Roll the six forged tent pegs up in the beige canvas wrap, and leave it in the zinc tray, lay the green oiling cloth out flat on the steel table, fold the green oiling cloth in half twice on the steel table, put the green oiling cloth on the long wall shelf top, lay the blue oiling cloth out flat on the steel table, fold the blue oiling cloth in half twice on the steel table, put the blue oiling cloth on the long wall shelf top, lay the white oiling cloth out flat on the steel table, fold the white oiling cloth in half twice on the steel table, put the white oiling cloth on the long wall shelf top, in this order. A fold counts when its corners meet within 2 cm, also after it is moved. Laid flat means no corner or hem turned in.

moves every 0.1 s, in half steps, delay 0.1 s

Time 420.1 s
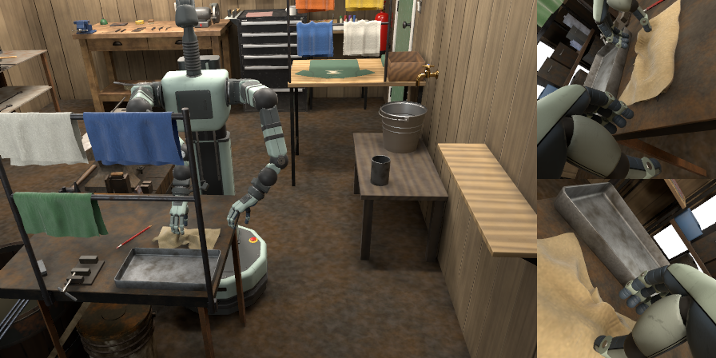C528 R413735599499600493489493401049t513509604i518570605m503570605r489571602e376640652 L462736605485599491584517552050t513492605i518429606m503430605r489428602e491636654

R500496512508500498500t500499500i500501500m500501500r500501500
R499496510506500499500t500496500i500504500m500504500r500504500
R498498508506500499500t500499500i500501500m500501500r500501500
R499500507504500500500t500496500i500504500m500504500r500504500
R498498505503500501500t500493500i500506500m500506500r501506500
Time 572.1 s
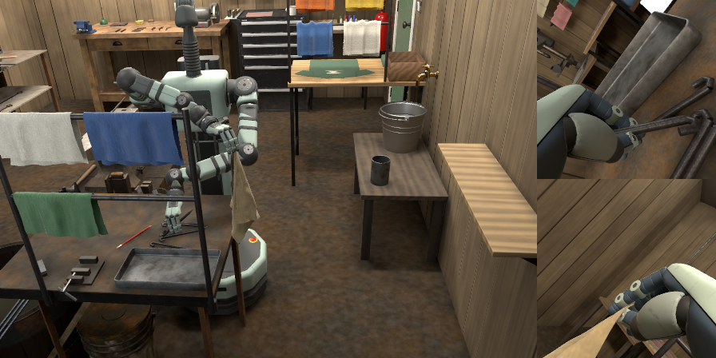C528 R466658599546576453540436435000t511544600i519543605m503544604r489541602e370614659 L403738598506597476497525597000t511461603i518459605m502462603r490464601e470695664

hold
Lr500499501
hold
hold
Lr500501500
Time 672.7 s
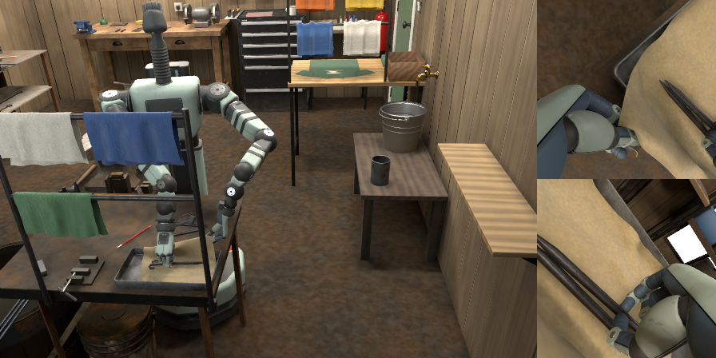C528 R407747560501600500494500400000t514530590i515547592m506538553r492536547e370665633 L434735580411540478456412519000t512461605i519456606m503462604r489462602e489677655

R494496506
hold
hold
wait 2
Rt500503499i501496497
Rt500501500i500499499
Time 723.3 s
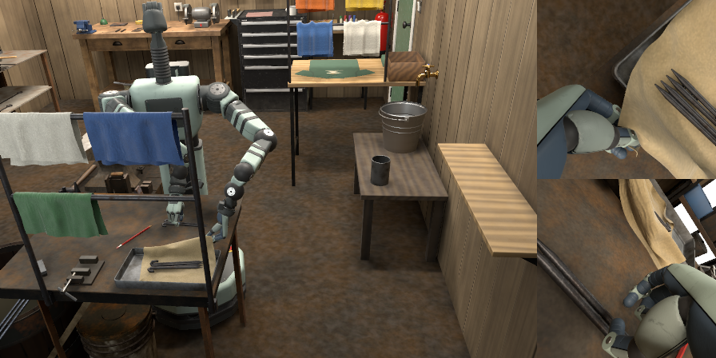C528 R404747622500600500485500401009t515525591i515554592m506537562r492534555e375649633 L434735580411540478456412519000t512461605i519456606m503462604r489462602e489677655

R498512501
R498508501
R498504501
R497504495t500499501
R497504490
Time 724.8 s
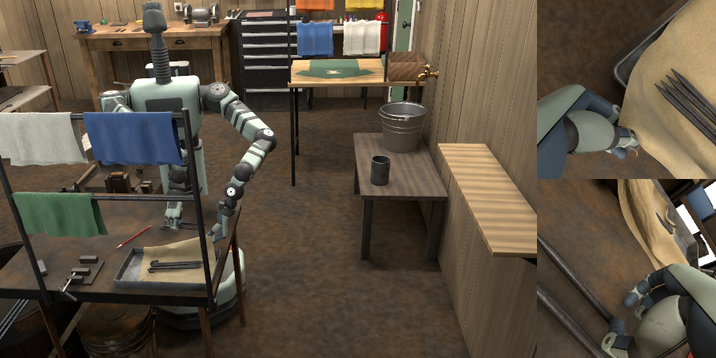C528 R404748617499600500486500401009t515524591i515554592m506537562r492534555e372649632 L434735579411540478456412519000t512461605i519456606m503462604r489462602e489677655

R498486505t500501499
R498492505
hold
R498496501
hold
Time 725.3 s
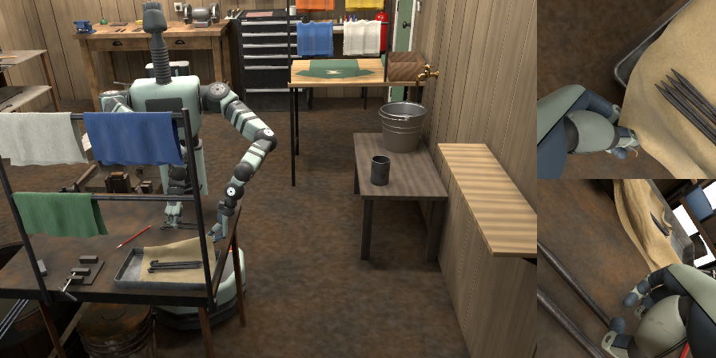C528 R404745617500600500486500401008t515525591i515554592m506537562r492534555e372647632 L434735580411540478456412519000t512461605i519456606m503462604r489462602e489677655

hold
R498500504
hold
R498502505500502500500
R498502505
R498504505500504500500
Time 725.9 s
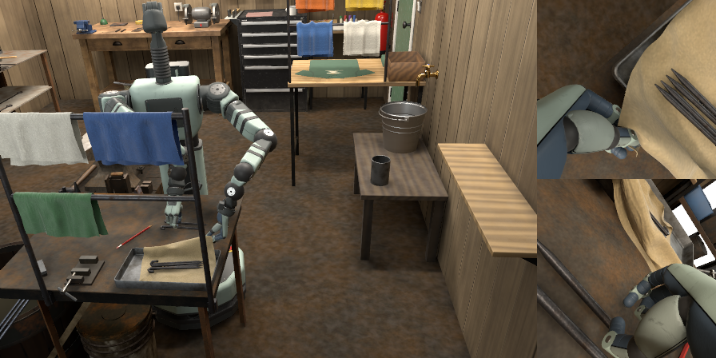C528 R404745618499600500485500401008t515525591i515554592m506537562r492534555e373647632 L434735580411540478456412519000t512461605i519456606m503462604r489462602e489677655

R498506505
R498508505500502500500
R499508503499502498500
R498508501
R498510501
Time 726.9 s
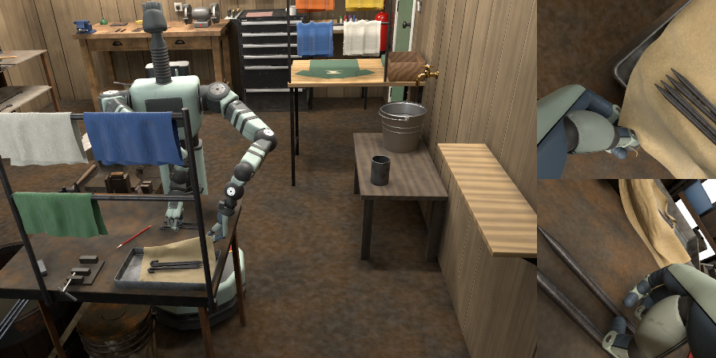C528 R404749618500600500482500402007t515526590i515554592m506537562r492534555e374650633 L434735580411540478456413519000t512461605i519456606m503462604r489462602e489677655

R498506504
hold
Rt500498501
hold
Rt500501501i500497500
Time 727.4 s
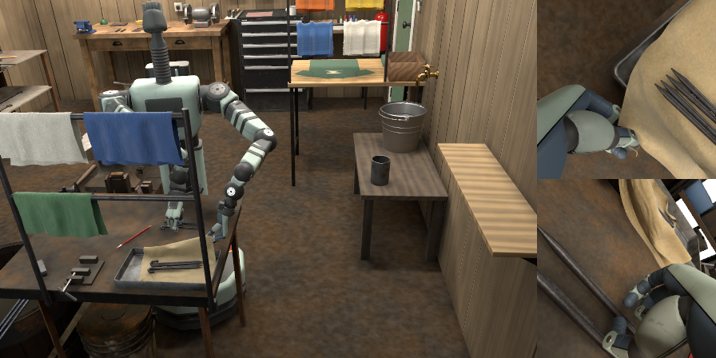C528 R404749618500600500482500402007t515526590i515554592m506537562r492534555e374650633 L434735580411540478456412519000t512461605i519456606m503462604r489462602e489677655

Rt500504501i501495500
hold
Ri500495500
Rt500502500i500495500
Rt500503500i500495500
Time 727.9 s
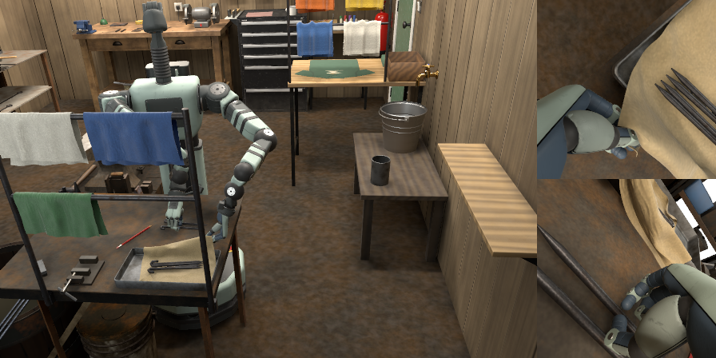C528 R404749619500600500482500402001t515529590i515548592m506537562r492534555e374650633 L434735580411540478456412519000t512461605i519456606m503462604r489462602e489677655

Rt500498500
Rt500501499i500498498
Rt500504498i501496497m500500498r500500498
Rm500500497
Rt501505498i501495497r500500497
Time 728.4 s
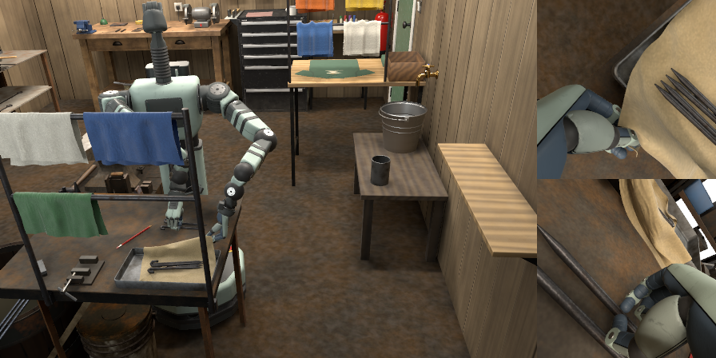C528 R404750618500600500482500402000t515529590i516546592m506537562r492534555e374651633 L434735580411540478456412519000t512461605i519456606m503462604r489462602e489677655

Rm500500497
Rr500500498
Rm500500497r500500498
hold
R497502502m500500497r500500498
R497494502
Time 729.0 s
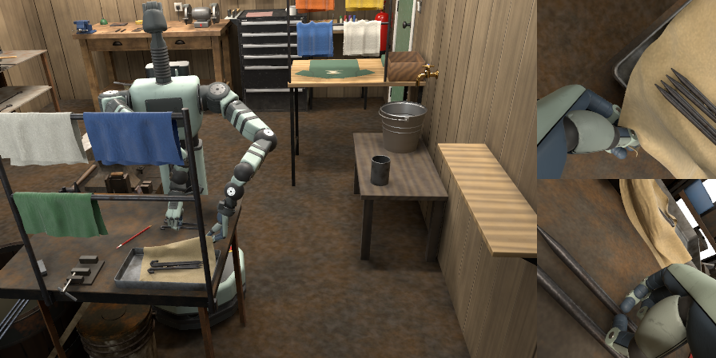C528 R404750618500600500482500402000t515529590i516546592m506537556r492534550e374651633 L434735580411540478456412519000t512461605i519456606m503462604r489462602e489677655

R498486504m500500498r500501498
R497480502
R499480503
R498480501i501495498m500501499r500501499e495492496
R498478501e494494494
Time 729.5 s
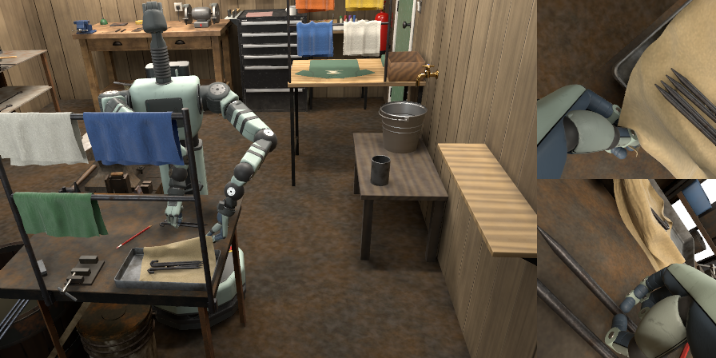C528 R404746619500600500482500402000t515529590i516546592m506537554r492535548e374648633 L434735580411540478456412519000t512461605i519456606m503462604r489462602e489677655

R498478501
R498480501
R497480502
R498480501
R499480503
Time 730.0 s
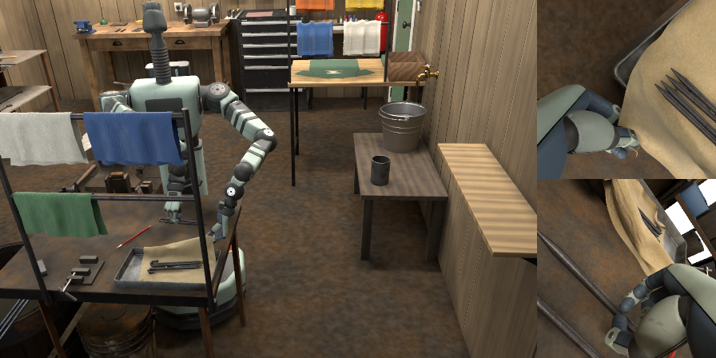C528 R404740618500600499482499402000t515529590i516546592m506538553r492536548e372644632 L434735580411540478456412519000t512461605i519456606m503462604r489462602e489677655

R499482503
hold
hold
hold
R500494496
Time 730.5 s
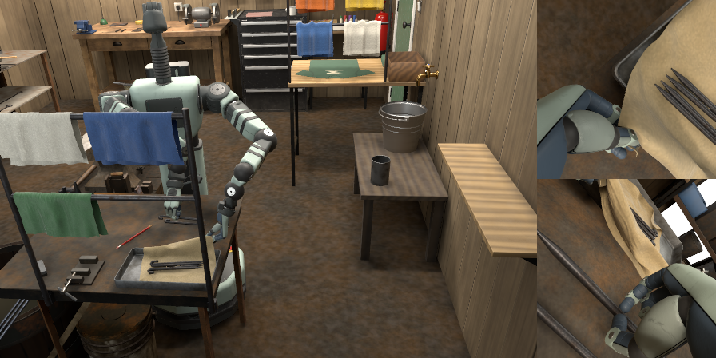C528 R404738619500600500482500402000t515529590i516546592m506538553r492536548e372643632 L434735580411540478456412519000t512461605i519456606m503462604r489462602e489677655

R501490490500498500500
R506480478498496501500
R509474467498494501500
R510468457497494499500
R511466450497492499500
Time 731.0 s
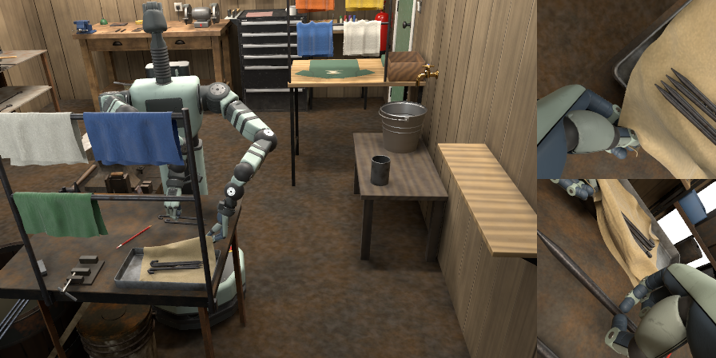C528 R406733611500600498486498401000t515529590i516546592m506538553r492536548e369638631 L434735580411540478456412519000t512461605i519456606m503462604r489462602e489677655

R509468447496490500500
R508470445496492500500
R504474447497492499500
R501478444497492499500
R496486445495492498500
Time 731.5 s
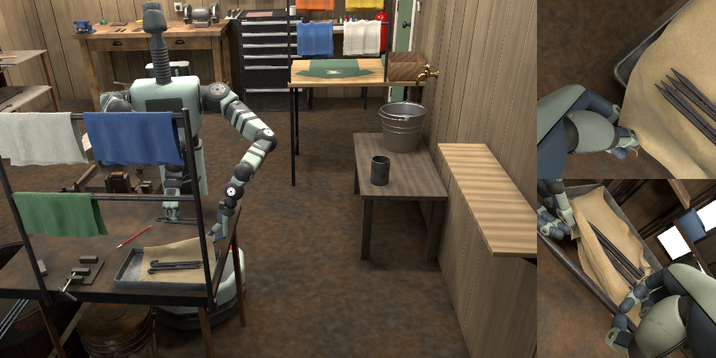C528 R408726598499600496493496400000t515529590i516546592m506538553r492536548e365634630 L434735580411540478456412519000t512461605i519456606m503462604r489462602e489677655

R494490444495492498500
R493490442497492499500
R491492439497492499500
R491494439497494499500
R490498441497494499500
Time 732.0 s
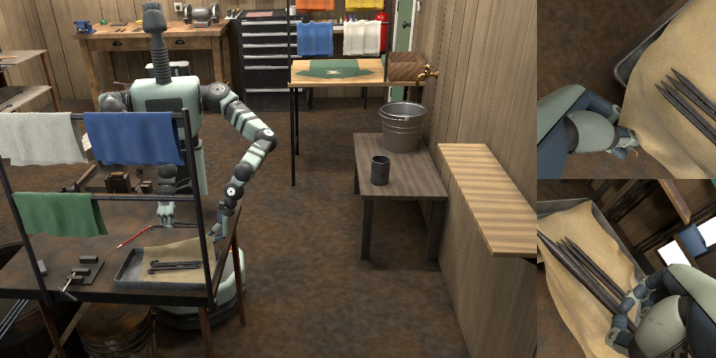C528 R406724580500600492501492400000t515529590i516546592m506538553r492536548e360633628 L434735580411540478456412519000t512461605i519456606m503462604r489462602e489677655

R492502440
R493510439
R496524440498498501500
R501534444
R503538457
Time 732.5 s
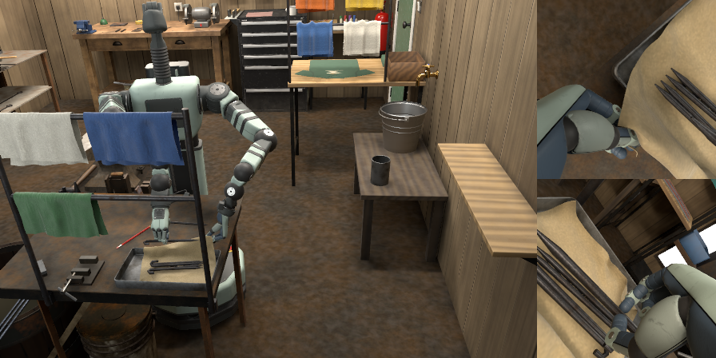C528 R405729563499600492503492400000t515529590i516546592m506538553r492536548e361642627 L434735580411540478456412519000t512461605i519456606m503462604r489462602e489677655

R503536473499500498500
R502534487
R502530496
R504528500
R505528502
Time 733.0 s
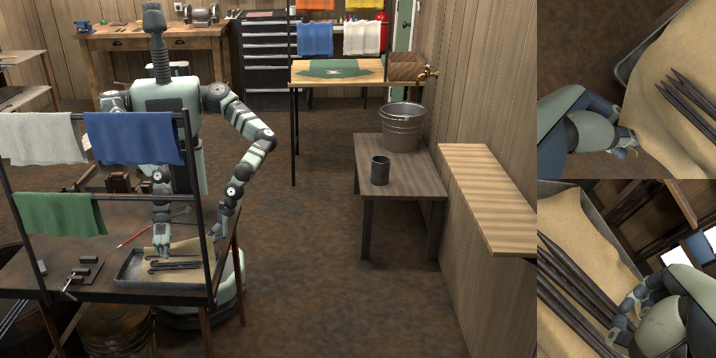C528 R406738559500600492503492400000t515529590i516546592m506538553r492536548e365651628 L434735580411540478456413519000t512461605i519456606m503462604r489462602e489677655

R503524501
R501518502
R499512503
R499506503
R498500501
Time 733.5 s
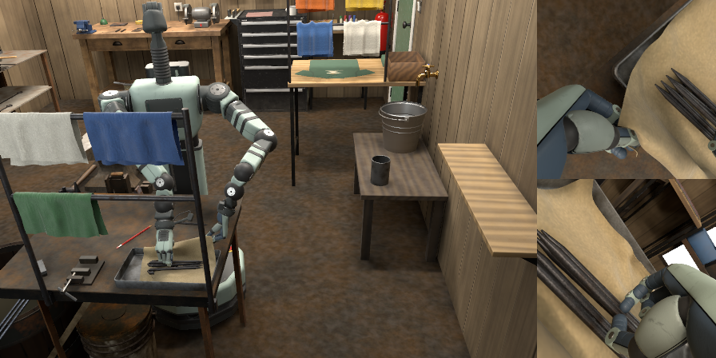C528 R407744558500600491503491400000t515529590i516546592m506538553r492536548e367659630 L434735580411540478456412519000t512461605i519456606m503462604r489462602e489677655

hold
hold
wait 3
R496496505
hold
hold
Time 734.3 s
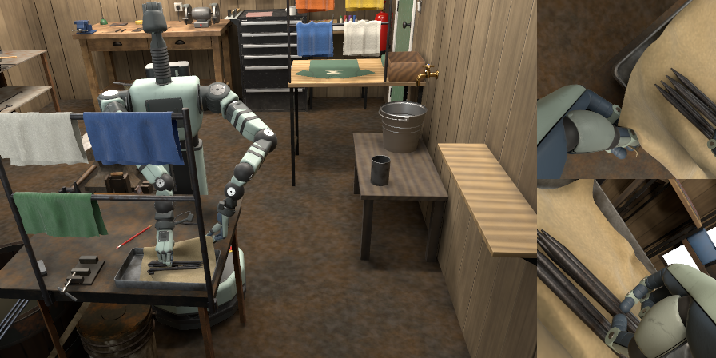C528 R407744558500600491503491400000t515529590i516546592m506538553r492536548e367658630 L434735580411540478456412519000t512461605i519456606m503462604r489462602e489677655

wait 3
R498498504t500503499i500497498
Rt500501500i500499500
Rt500499500i500501500
hold
Rt500497500i500505500m500499502r500499502
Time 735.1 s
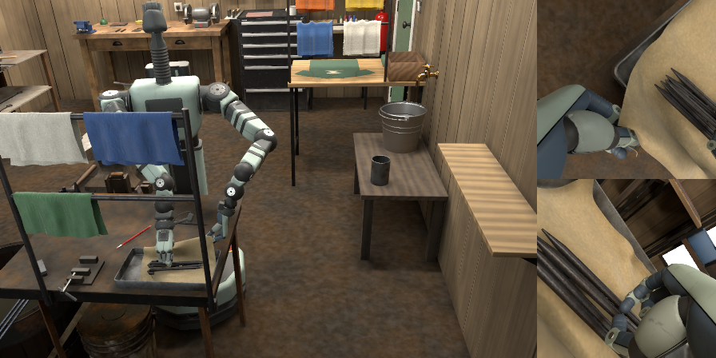C528 R407744558500600491503491400000t515529590i516546592m506538553r492536548e367658630 L434735580411540478456412519000t512461605i519456606m503462604r489462602e489677655

Rt500498500m500499506r500499504
Rt500500501m500498506r500498505
Rt500501500m499500505r500499505
Rt500499500i499502499m499500504
Rr500500502
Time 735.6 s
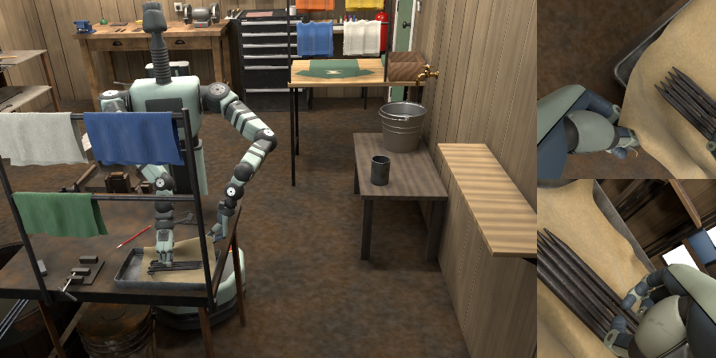C528 R407744558500600491503491400004t515527591i516551592m506536559r492534553e367658630 L434735580411540478456412519000t512461605i519456606m503462604r489462602e489677655

Rm500500502
Ri500501500r500500501
R497496502t500498500i500502500
R497494502
R497482502t500499500
R496464505
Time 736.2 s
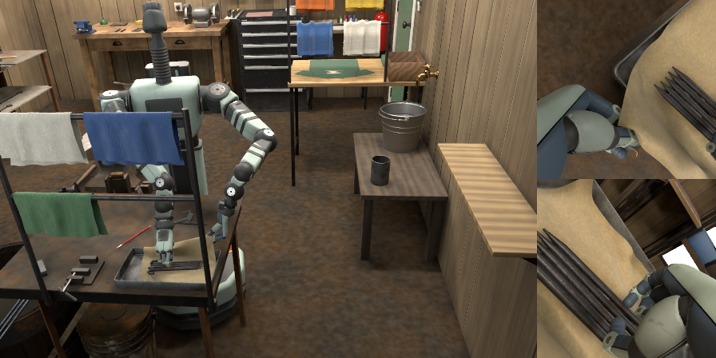C528 R407744558500600491503491400008t514525591i515554591m505536562r492534555e367658630 L434735580411540478456412519000t512461605i519456606m503462604r489462602e489677655

R494454506
R493454508500502500500
R490460527503504501500e481464490 Le497500499
R485466555504506500500
R481472575504506500500
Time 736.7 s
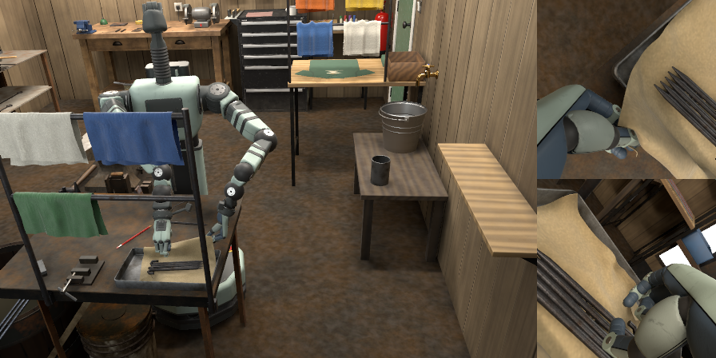C528 R406733562500600492501492400008t514525591i515554591m505536562r492534555e361645627 L434735580411540478456412519000t512461605i519456606m503462604r489462602e489677655

R484480585503508501500
R488490585503508501500
R492498580503506501500
R495500576503506501500
R495504576504506500500
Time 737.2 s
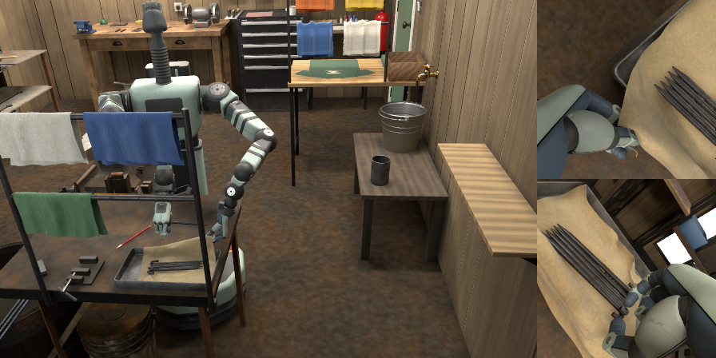C528 R403730583499600495495495400008t514525591i515554591m505536562r492534555e359637627 L434735580411540478456412519000t512461605i519456606m503462604r489462602e489677655

R495506576504506500500
R497508575502506499500
R498512577503506501500
R499518579503506501500
R499522576503506501500
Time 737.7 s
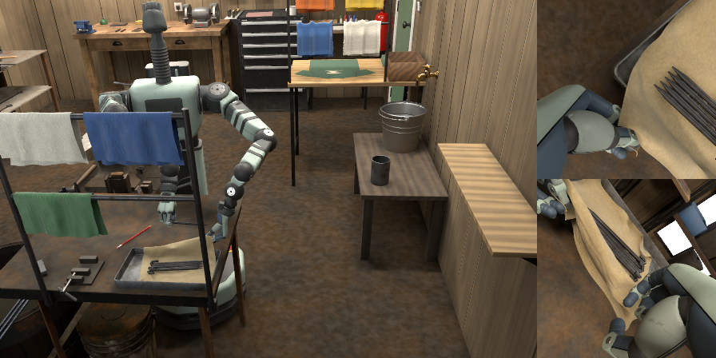C528 R403732604500600497490497401008t514525591i515554591m505536562r492534555e364638629 L434735580411540478456412519000t512461605i519456606m503462604r489462602e489677655

R499526576503506501500e531532510
R500530573503506501500
R503530567502506499500
R502524552502504499500e536518519
R502518536
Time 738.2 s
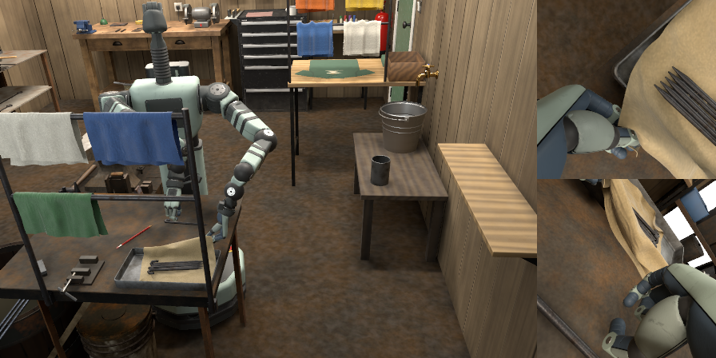C528 R404740622500600499484499401008t514525591i515554591m505536562r492534555e374645633 L434735580411540478456412519000t512461605i519456606m503462604r489462602e489677655

R499510519
hold
hold
hold
hold
hold
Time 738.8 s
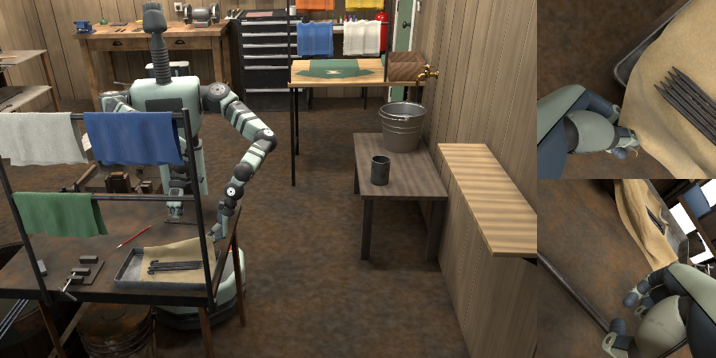C528 R404742626500600500484500401008t514525591i515554591m505536562r492534555e375646634 L434735580411540478456412519000t512461605i519456606m503462604r489462602e489677655

R500500500
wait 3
R499500503
R498504504
R498508504
R499510503e501516497
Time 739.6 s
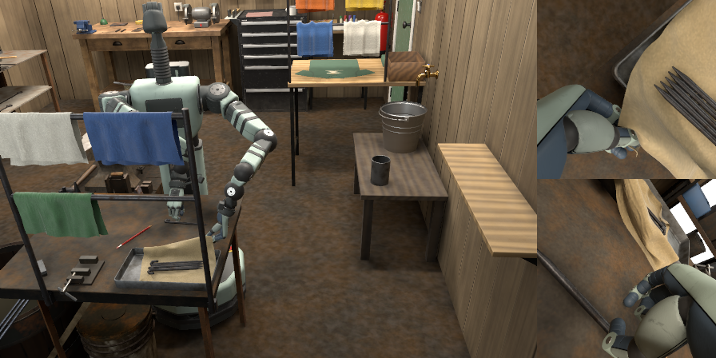C528 R404743626500600500484500401008t514525591i515554591m505536562r492534555e376647634 L434735580411540478456412519000t512461605i519456606m503462604r489462602e489677655

R499514503e498520497
R498516504e496522498
R498516504e497520499 Le497504499
R498514504e498518501
R499512503e500512500
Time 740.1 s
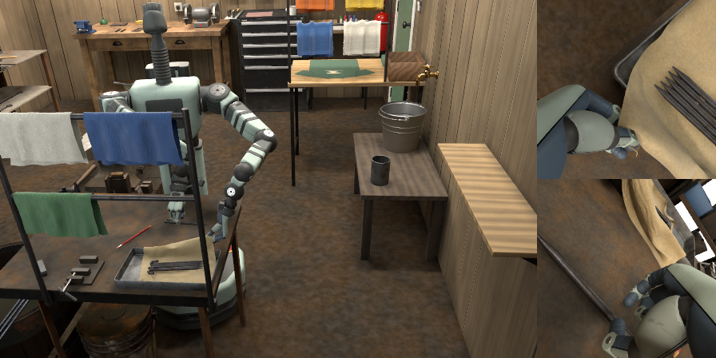C528 R404747626500600500484500401008t514525591i515554591m505536562r492534555e375652634 L434735579411540478456412519000t512461605i519456606m503462604r489462602e489677655

R499514503e500512500
R498510501e498514501
R498508501
hold
R498502501
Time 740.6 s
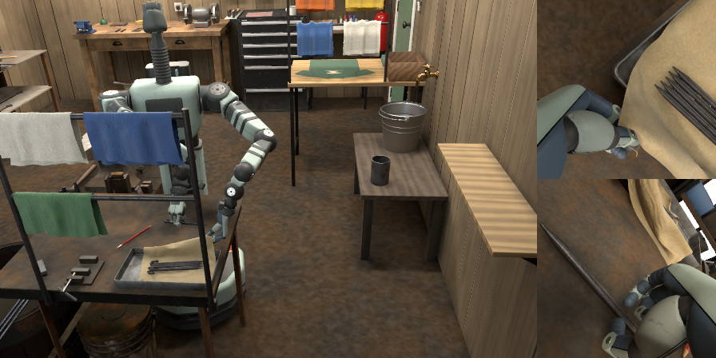C528 R405750626500600500484500401008t514525591i515554591m505536562r492534555e375654634 L434735580411540478456412519000t512461605i519456606m503462604r489462602e489677655

hold
hold
Rt500502500i500499501
Rt500505500i500496501
Ri500496500
Ri500495500
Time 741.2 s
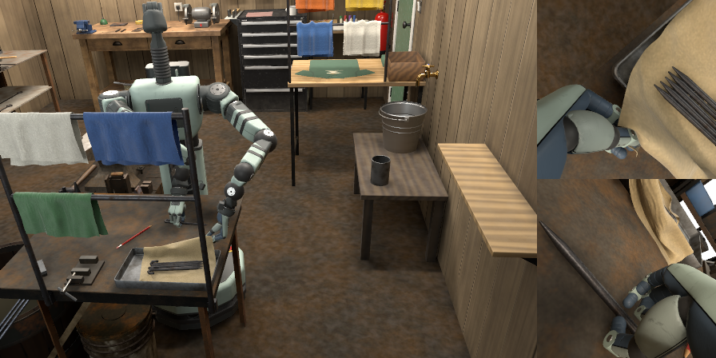C528 R405750626500600500484500401003t514528591i515551592m505536562r492534555e375654634 L434735580411540478456412519000t512461605i519456606m503462604r489462602e489677655

Ri501495500
Rt500502500i501495500
Rt500498500i500499500
Rt500501498i500499498m500500499r500500499
Rt500504497i500497498m500500497r500500497
Rt501504498
Rt501504499i501496499m500500497r500500498
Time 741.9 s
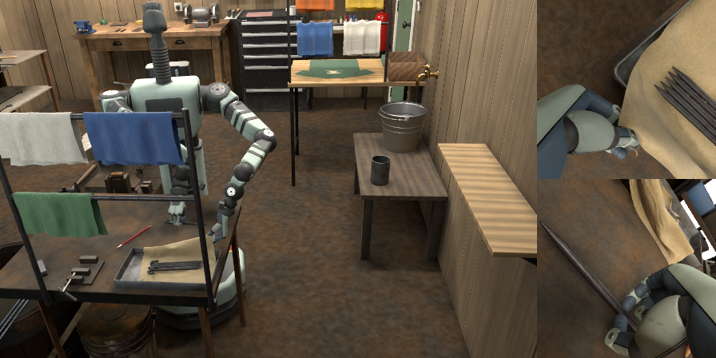C528 R405750626500600500484500401000t514529590i516547591m505536560r492534553e375655634 L434735580411540478456412519000t512461605i519456606m503462604r489462602e489677655

Rm500500497r500500498
Rt500504499r500500498
Rm500500497r500500498
R498492501t500505498i500496498r500500498
R498484501m500500498r500500498
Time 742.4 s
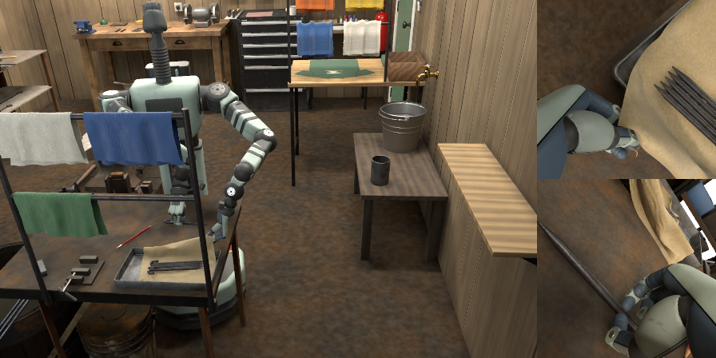C528 R405750626500600500484500401000t515530590i516547591m505536556r492534550e375654634 L434735580411540478456412519000t512461605i519456606m503462604r489462602e489677655

R497480502
R498478504i501495498m500501498r500501498
R499478503
R498480501e504478500
R498480501e505478502
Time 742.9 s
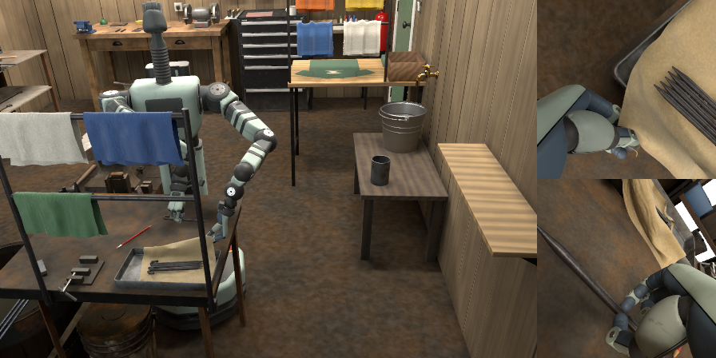C528 R405746626500600500484500401000t514530590i516547592m505537553r492535548e375651634 L434735580411540478456412519000t512461605i519456606m503462604r489462602e489677655

R498480501t501504498r500501499e503482501
R498480501
R499480503
R498478501
R498480501e502476503
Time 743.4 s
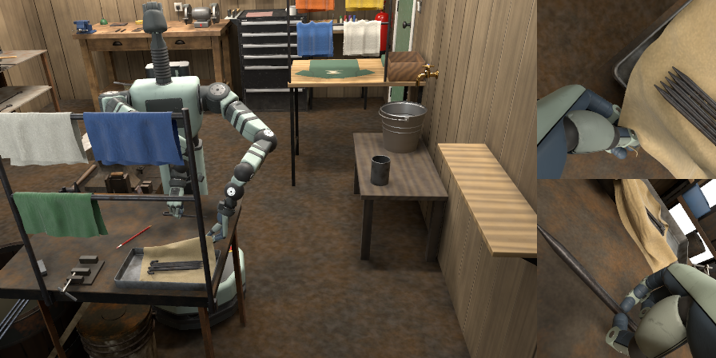C528 R405740626500600500484500401000t515530590i516546592m505537553r492536547e375645634 L434735580411540478456412519000t512461605i519456606m503462604r489462602e489678655

hold
hold
R497498502
hold
hold
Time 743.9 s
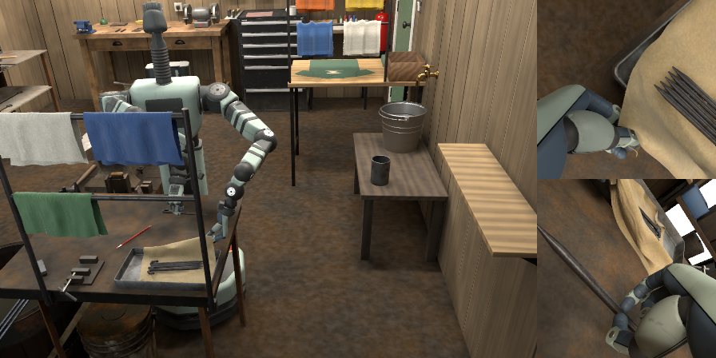C528 R405738626500600500484500401000t515530590i516546592m505537553r492536547e376643634 L434735580411540478456412519000t512461605i519456606m503462604r489462602e489678655

R501494497
R503490489
R505484476500498500500
R505478465500496500500
R507474455500496500500
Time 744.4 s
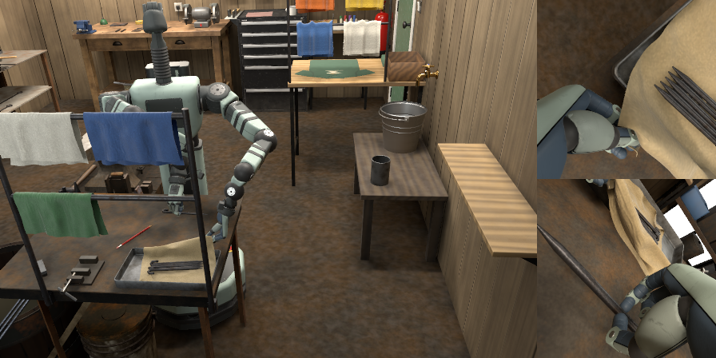C528 R406736622500600500485500401000t515530590i516546592m505537553r492536547e373640633 L434735580411540478456412519000t512461605i519456606m503462604r489462602e489678655

R509472447500494500500
R507472443500494500500
R506474441499494498500
R504478442499494498500
R502480443500494500500
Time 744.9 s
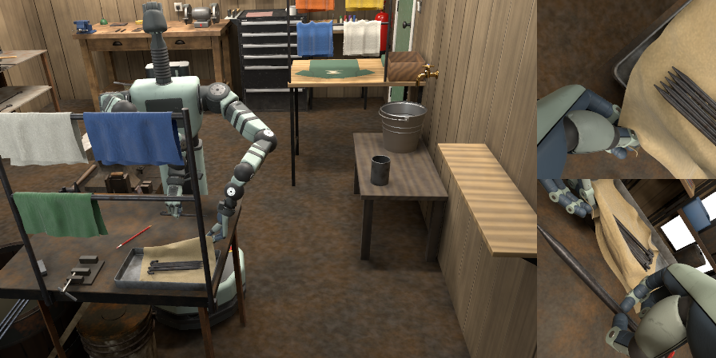C528 R408729607500600500490500400000t515530590i516546592m505537553r492536547e367634631 L434735580411540478456412519000t512461605i519456606m503462604r489462602e489678655

R501482444502494499500
R498484444501494497500
R494486441499494498500
R492490440499494498500
R491492439500494500500
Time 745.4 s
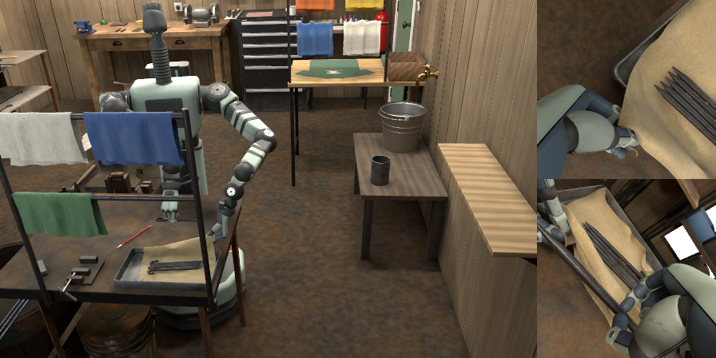C528 R408726593500600500495500400000t515530590i516546592m505537553r492536547e362633629 L434735580411540478456412519000t512461605i519456606m503462604r489462602e489678655

R490494437500494500500e485514490
R490494437e486516492
R488496442499496498500e493518492
R493502451
R496508456
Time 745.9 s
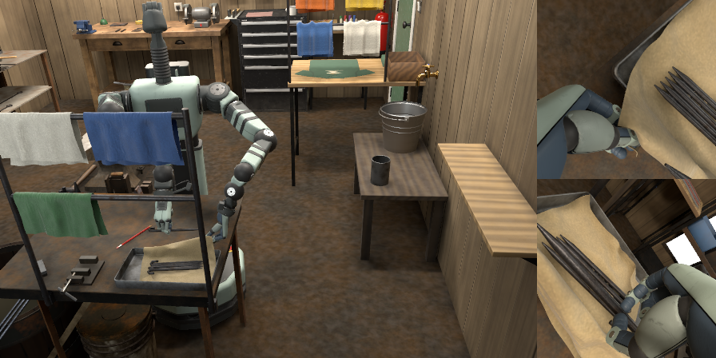C528 R405725574500600500500500400000t515530590i516546592m505537553r492536547e358636627 L434736580411540478456412519000t512461605i519456606m503462604r489462602e489677655

R500522463500498500500
R502532467
R503538473
R505536484
R503534494
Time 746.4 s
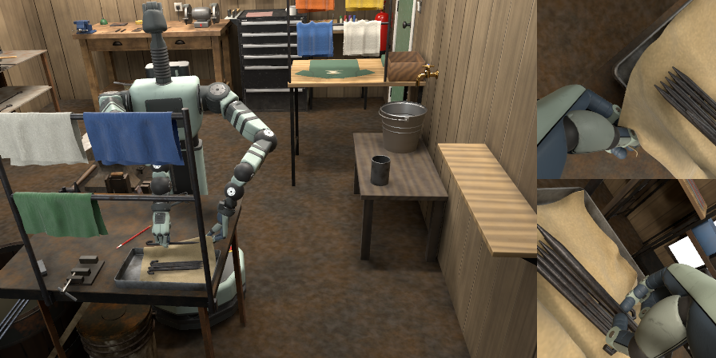C528 R406731565500600501501501400000t515530590i516546592m505537553r492536547e362644627 L434735580411540478456412519000t512461605i519456606m503462604r489462602e489677655

R503530498
R504530500
R504528500
R504524502t502504499i501495497
R501520502
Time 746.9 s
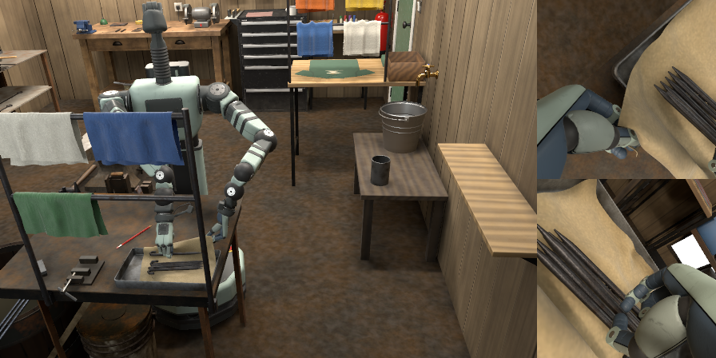C528 R407741564500600501501501400000t515530590i516546592m505537553r492536547e366654629 L434735580411540478456412519000t512461605i519456606m503462604r489462602e489677655

R499514503
R499508503
hold
hold
hold
